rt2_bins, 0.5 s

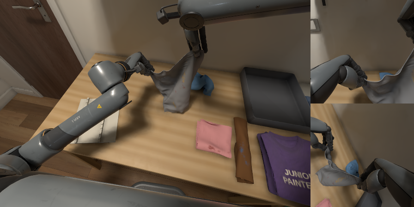R 536 -66 296, -17 -37 -91, 96 14 -23, 0, tips 16 40 124, 24 51 125, 6 50 126, -13 48 121. L 549 90 187, 33 -55 -76, -94 -23 -24, 0, tips 15 -40 124, 24 -51 125, 6 -52 125, -13 -48 121. Base. Head 8 55. Camera 122 10 579, 57 8 -82, 14 -99 0

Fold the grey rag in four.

0 133 121 122 152 102 121 255 128 128 128 128 128 128 128 128 128 128 128 128 135 140 151 171 132 110 254 128 128 128 128 128 128 128 128 128 128 128 128 128 128 128 128 128
